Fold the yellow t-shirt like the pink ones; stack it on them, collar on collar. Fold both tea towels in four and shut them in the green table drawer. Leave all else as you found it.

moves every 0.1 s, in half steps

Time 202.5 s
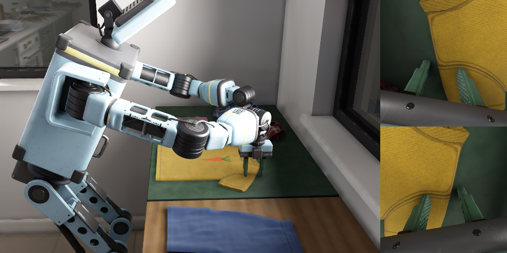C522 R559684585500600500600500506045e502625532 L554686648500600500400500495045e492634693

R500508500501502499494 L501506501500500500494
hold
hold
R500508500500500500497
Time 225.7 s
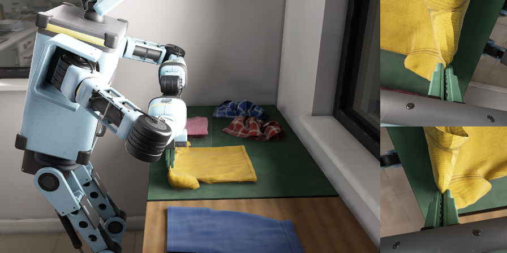C522 R485669571500600500600500506003e476608494 L482670634500600500400500495003e480605712

hold
hold
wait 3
R490506499501500493500 L489506500500500494500
R477514497501500487500 L477516500501500487500
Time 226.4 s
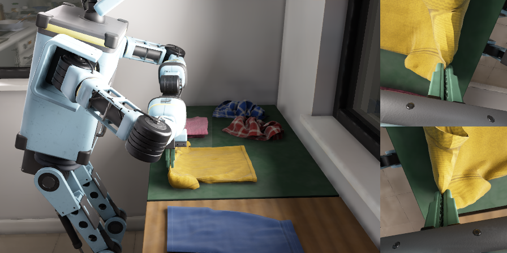C522 R484669571502600500600498506003e475608494 L481670634502600500400502494003e480606712

R472520498501500484500 L470520499501500484500
R475520498500500483500 L475518498501500484500
R476522496498500484500 L476520499501500484500
R477522497501500484500 L476522499501500484500
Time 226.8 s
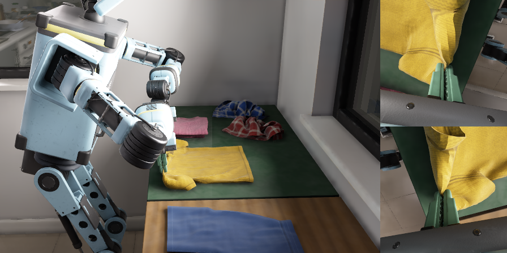C522 R479673571512599501599488506003e472613493 L476673634512599501401512495003e479610710

R476522499500500483500 L477522500501500482500
R477520497500500480500 L477522500503500480500
R479522499501500479500 L477524500503500477500
R482524499503500477500 L480524500503500477500
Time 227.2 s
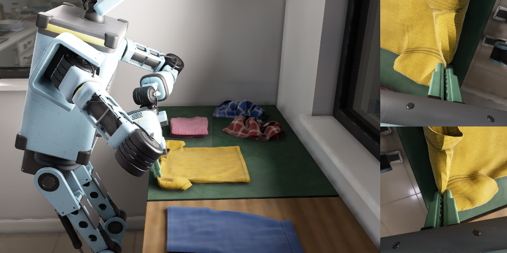C522 R474678570528596501596472506003e469618493 L470679634528596502404528495003e478617707

R482526499501500476500 L482524499501500476500
R483522500501500476500 L484522499503500477500
R489512500501500484500 L490512499501500484500
R497504500 L497504500
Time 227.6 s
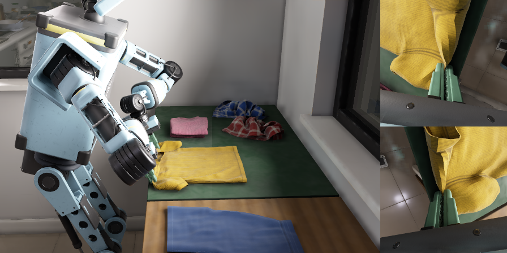C522 R470683570542591502591458505003e465625494 L467683634542591502410542495003e477623702

hold
hold
hold
hold
hold
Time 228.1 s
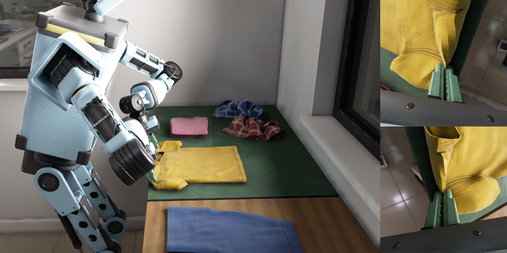C522 R470683570542591503591458505003e465625494 L467683634542591502410542495003e477623702

R501500499499500501510 L500500500500500503510
L500500500500500503511
R500498500500500503500 L501498501500500503500
R500498500500500503507 L500498500500500503506
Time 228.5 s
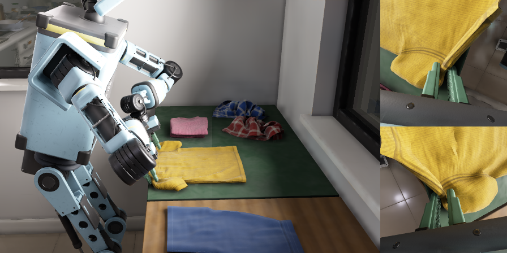C522 R470682570540591502591459505019e465624494 L467683634541591502409541495019e477623703

R501498501500500503500 L501498499500500503500
R501498501500500506505 L501498499499500504505
R500496500499500516500 L500496500499500513500
R501494499499500527505e518474495 L499494501499500524505e506476517
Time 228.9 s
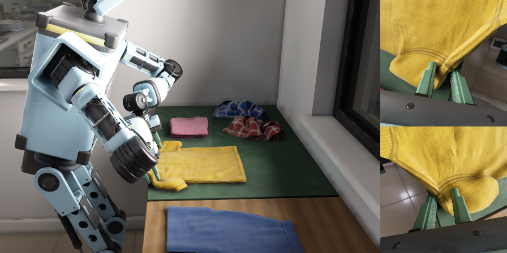C522 R471682570533595502594467506030e466623493 L467683634534594502406534495030e477622704

R506490500499500533500 L503488500499500530500
R510484501499502533503 L506480500499500530504
R516472501498500531500 L511468500498500531500
R524460501498500528503 L518460501496500530500
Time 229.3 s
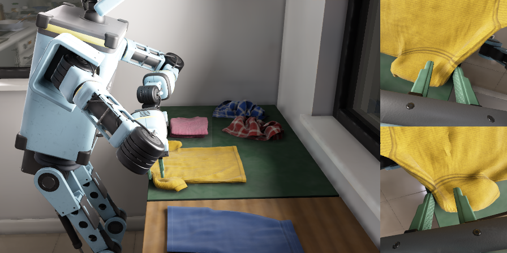C522 R474677570510600500599490506036e470616493 L469677634512599501401512495034e478615708

R530454504500504523500 L530452501498496525500
R533452507502506516500 L535450504497494520504
R537454511500510508500 L541452506499490510500
R538456518500512503503 L544456512500488503500
